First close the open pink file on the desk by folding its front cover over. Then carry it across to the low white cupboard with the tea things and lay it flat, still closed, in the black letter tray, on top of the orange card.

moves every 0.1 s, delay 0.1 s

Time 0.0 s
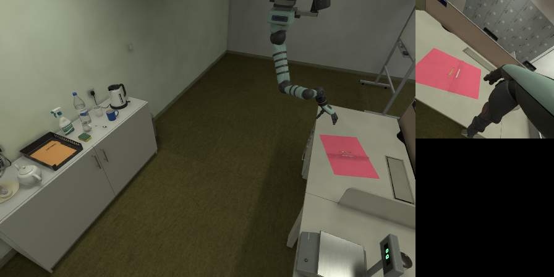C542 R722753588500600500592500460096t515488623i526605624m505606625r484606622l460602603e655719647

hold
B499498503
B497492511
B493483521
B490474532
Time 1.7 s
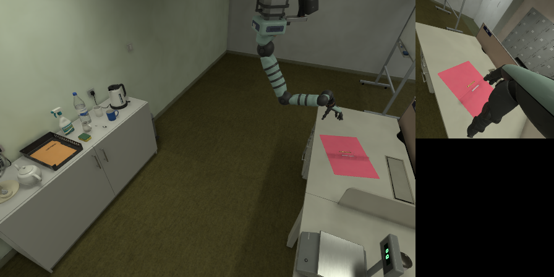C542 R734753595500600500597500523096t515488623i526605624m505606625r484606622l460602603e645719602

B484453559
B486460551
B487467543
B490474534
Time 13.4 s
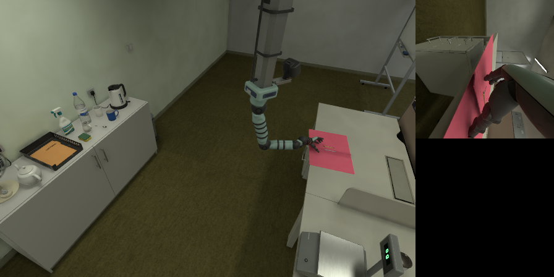C542 R747848617576560474539491592096t513487623i526605625m505606625r484606622l460602603e620829602

Rt507502501
Rt507502501
hold
hold
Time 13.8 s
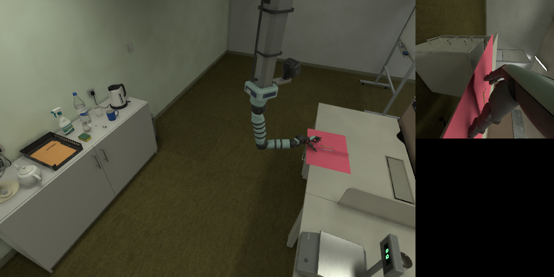C542 R745847619576559473539492592096t514487623i526605625m505606625r484606622l460602603e618829603

R498498503t503504502i500496501m500497500r500497500l500498501
R498491506t502507502i499493501m500493500r501494500l501495502
R498486511497499500500t500510501i499491500m500490500r501491500l501493503
R497484514492497500500t499511501i499494499m500490500r501490500l501494503
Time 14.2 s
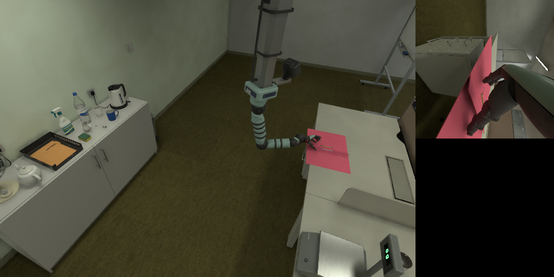C542 R744844621575559472539494592090t516492624i525596627m505600625r484600622l461597605e619829603

R494488520488495501500t499511500m500490500r501489500l501495503
R492492523485494501500i500496499m500489500r501489500l501493503
R490493525483493500500i499493499m500489500r501489500l502493502
R490494525483493500500t500501498i499490500m500495500r500495500l502492501
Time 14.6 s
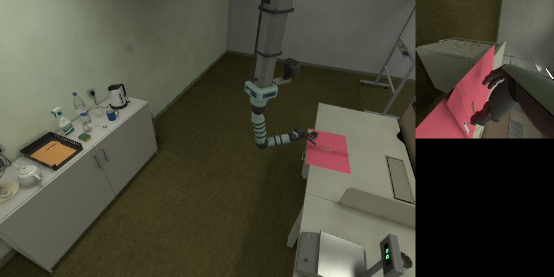C542 R741839630578553467530514594068t515504625i524588625m505586625r486586622l463589609e619829606

R490494524483493500500t500505500i500496500m500495500r500496500l501494500
R491493524483493500500t500505500i500496500r500498500l501496500
R491494524483493500500t500505500
R491495523484494500500t500504500
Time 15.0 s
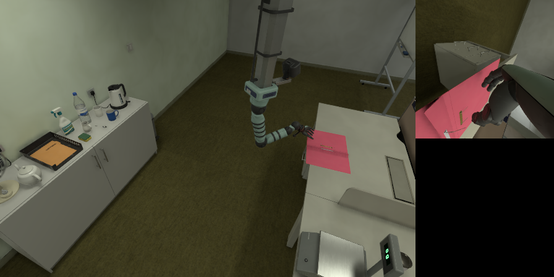C542 R737836641582544463520538590058t515509624i524582625m505581625r486582622l465582609e619829611

R492500522484494501500t500505500i500497500m500499500
R495507522483493501500t501520498i499489499m500495499
R497512522482493500500t500501500i500501500m500501500
R497514521482493500500i500504500m500502500
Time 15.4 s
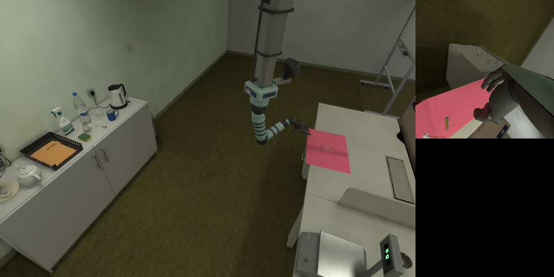C542 R735838651586534462511560579040t516522624i523575625m505579625r486582622l465582609e621827619

R497515520482493501500
R498514520482494501500i500502500
R498514520483494500500
R498514520484493500500
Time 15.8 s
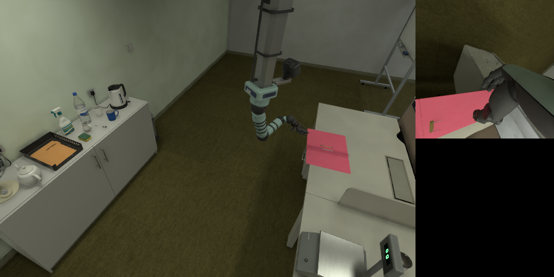C542 R733844660590524463504579561054t515513624i524581625m505582625r486582622l465582609e624825628

R501517518486494501500
R506520518489496501500
R508518515492497500500
R506513510495497500500
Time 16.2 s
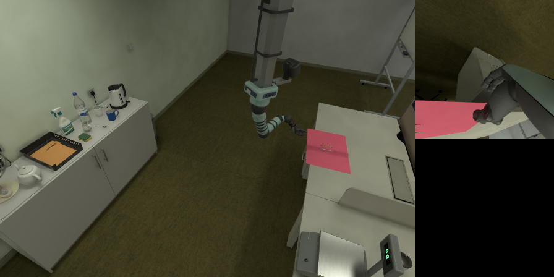C542 R735852668592518466500589546054t515513624i524581625m505582625r486582622l465582609e627822634

R502508505
R501503502499499501500
R500500501
R500499500500500500500
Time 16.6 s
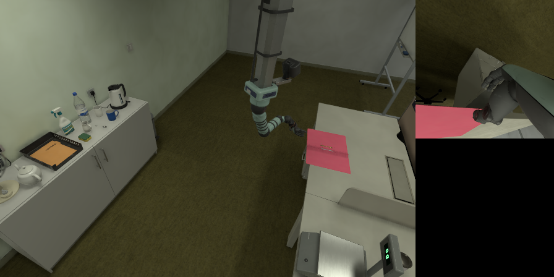C542 R736854669593518467498590544054t515513624i524581625m505582625r486582622l465582609e628821635

R500500499
R505500497500499500500
R512499494500498500500
R520499489500497500500
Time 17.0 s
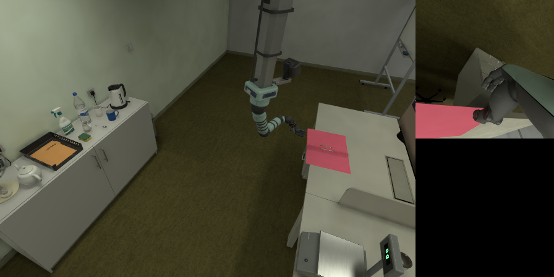C542 R738854668593518468498590543054t515513624i524581625m505582625r486582622l465582609e629821634

R525498485501495500500
R522490486504497498500
R514481490507499496500
R505473495510501494500
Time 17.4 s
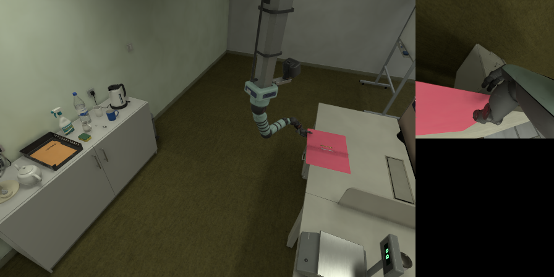C542 R748849663595517473499587548054t515513624i524581625m505582625r486582622l465582609e632822630

R500469496512503493500
R497468494513505493500
R496468491514505492500
R494469488515504491500
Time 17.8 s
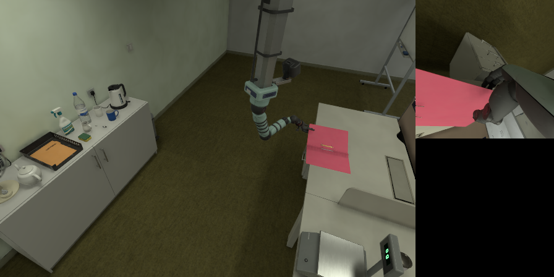C542 R747835660595512470511576565054t515513624i524581625m505582625r486582622l465582609e628824625

R493471486515504491500
R492472484515504491500
R492473482515504490500
R491476478515504490500
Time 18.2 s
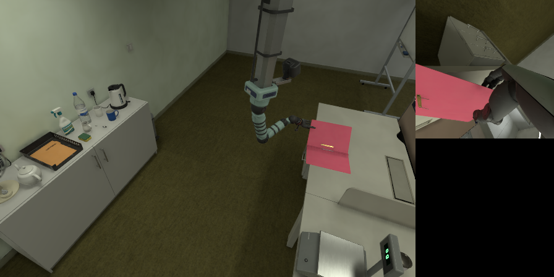C542 R743822653594507466524556579054t515513624i524581625m505582625r486582622l465582609e621828618

R490478476514503490500
R489480474514503490500
R489482473515503490500
R489486471515503489500
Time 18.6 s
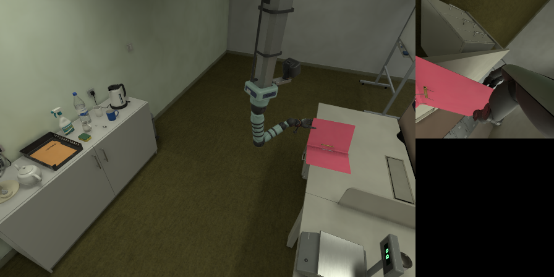C542 R739813642593502463535532588054t515513624i524581625m505582625r486582622l465582609e611830610

R489490469514503489500
R488493467514502489500
R488494467514501490500
R488497467515501491500
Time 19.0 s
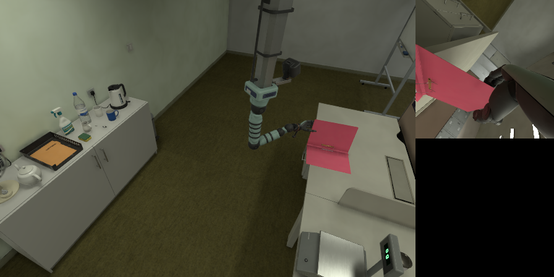C542 R734809627591496459541506591054t515513624i524581625m505582625r486582622l465582609e600831605

R488501466516500493500
R488504466517499495500
R488505466517499497500
R489506466517499500500
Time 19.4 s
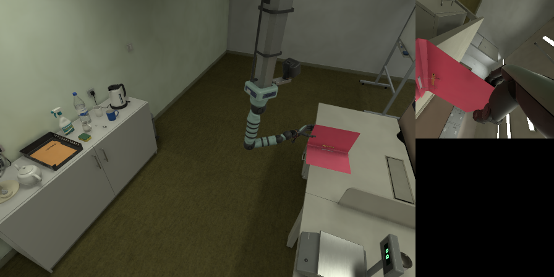C542 R728810612591500460540480590054t515513624i524581625m505582625r486582622l465582609e591831605

R490507466517498502500
R490514467517498502500
R489523468516499503500
R488533471514500503500
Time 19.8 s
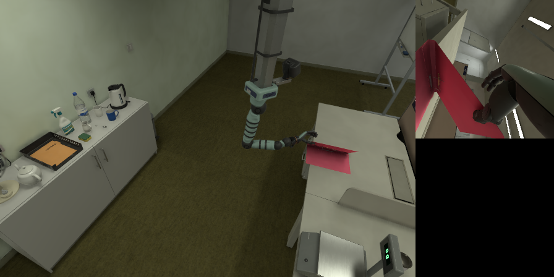C542 R724817598592513464538459583054t515512624i524581625m505582625r486582622l465582609e588831608

R488540474513500502500
R490541480512500502500
R492537485511500503500
R492531491509501503500
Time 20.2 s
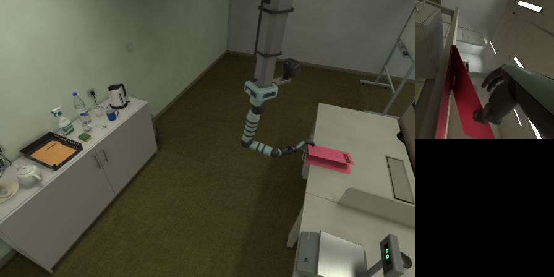C542 R719834589592523467540445574054t515512624i524581625m505582625r486582622l465582609e588830611

R490525497508501502500
R485516501
R481507503502500501500
R482503503
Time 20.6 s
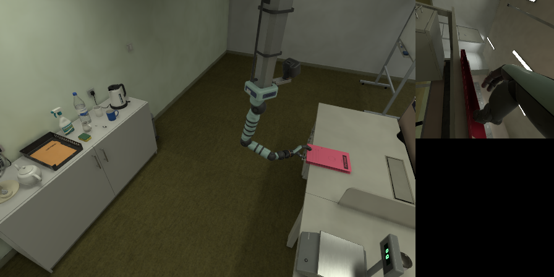C542 R713842588591527469541441569054t515512624i524581625m505582625r486582622l465582609e585830614

R485501502
R492500500
R497500500
hold
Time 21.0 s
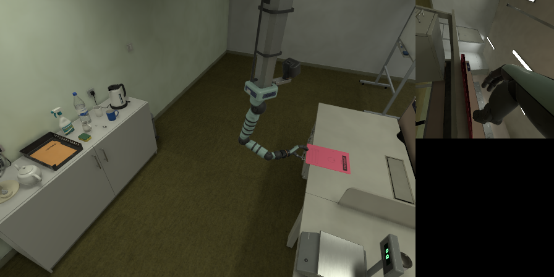C542 R708842589591528469542441569054t515512624i524581625m505582625r486582622l465582609e582829617

hold
R500501499502500500500t500501500i500499500m500499500r500499500l500499500
R500501499505499500500t500505500i500495500m500496500r500495500l501496500
R499502498508498500500t500508500i499492500m500492500r501492500l502492500
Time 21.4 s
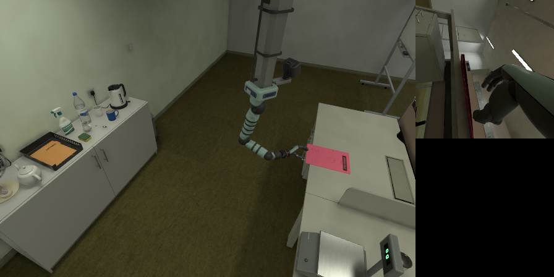C542 R708843589591529470541438567052t515514624i523580625m505580625r486581622l465581609e583829617

R498502497510497500500t500511500i499490500m500490500r501490500l502490500
R498503497513497501500t500504500i500498500m500499500r500495500l501495500
R498504497515497501500t501517496i499492498m500496499r500495500l501496500
R498504497516496500500t499500500i500498500m500498500r500498500
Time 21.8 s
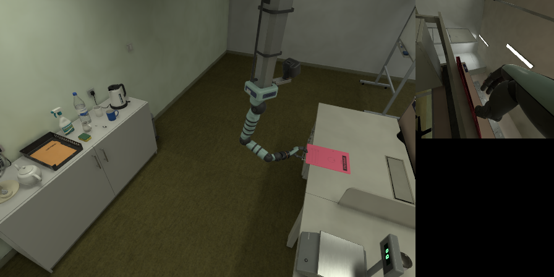C542 R707844588592534480539427556034t516524624i523572625m505574625r487572622l467572609e585830617

R498505496517496500500t499500500i500500501m500499500r500498500
R498505496517496501500t501512497i499493499m500496499
R498505497517496501500t500499500i500499500m500499500
R498505497517496501500t500503500i500497500m500499500
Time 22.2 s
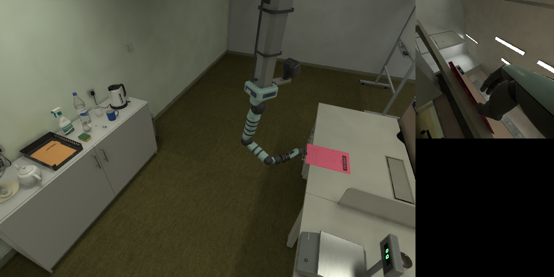C542 R706847587592538496537415537019t516533622i522566624m505570624r487570622l467571609e589830615

R498505496516496500500t499491502i500504501m500500501
R498505496516496500500
R498504497515496501500
R498504498512497501500
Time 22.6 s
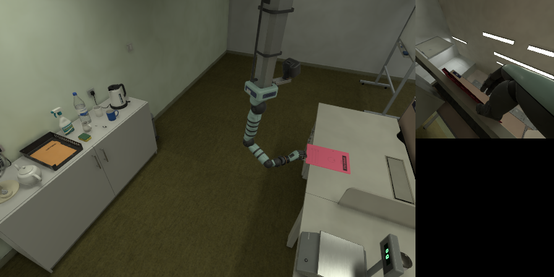C542 R705849586592539511536409518030t515525624i522569625m505570625r487570622l467571609e593831612

R499504498510498500500
R499503498508498500500
R500502499505499501500
R500500499
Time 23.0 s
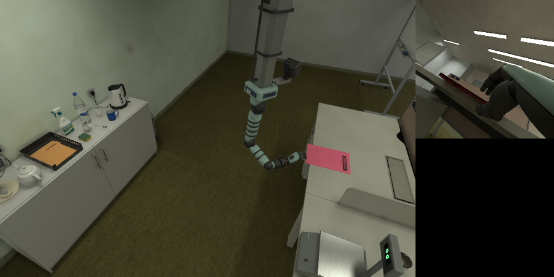C542 R705850586591537518537407507030t515525624i522570625m505570625r487570622l467571609e594831610

hold
hold
R500500500
R501500500t500502500i500498500m500498500r500498500l500498500
R507500499t500505500i500495500m500495500r500495500l501495500
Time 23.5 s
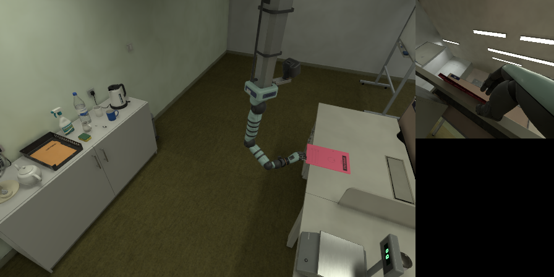C542 R705850586591538518537407507030t515525624i522569625m505569625r487569622l467570609e594831610

R514500498m500495500r500495500
R521500496t500504500i500495500m500495500r500495500l501495500
R523500496500499500500t500504500i500495500m500495500r500495500l501495500
R520499496i500495500m500495500r500495500l501495500
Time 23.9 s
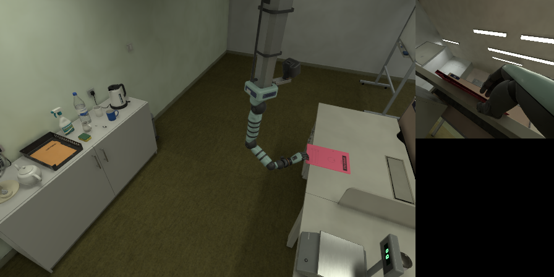C542 R713850584591538519537407508018t515530624i522563625m505563625r488563622l468564609e598831605

R514500497t500504500i499495500m500495500r500494500l501495500
R507501499t500504500i499495500m500495500r500494500l501495500
Rt500504500i499494500m500495500r501494500l501495500
Rt500504500i500500499m500499500r501494500l501494500
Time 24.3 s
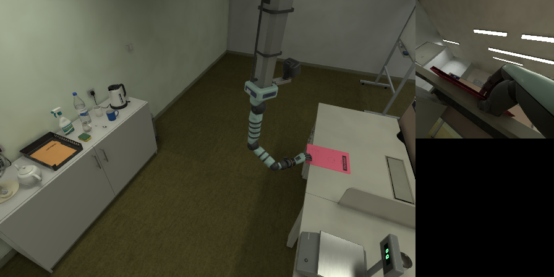C542 R717850584591537519537407508008t515535624i521558626m505557626r488556622l470557610e600831603

Rt500504500i500501499r500495500l501495500
Rt501506498i499493498m500497498r500498499l501495500
Rt503522491i499484495m500491496r500495498
Rt505535481i498477491m500487494r501492496
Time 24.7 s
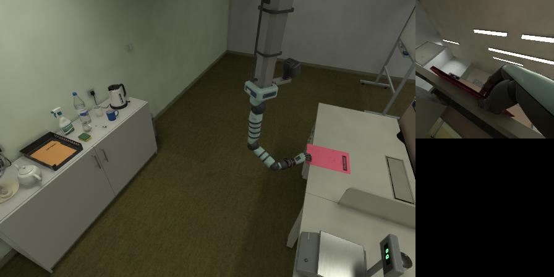C542 R717850584591537519536407508004t515538624i521556626m505556625r489554622l471552610e600831603

R499500500t506538478i498476489m500487494
R499494500
R500485500
R500476500
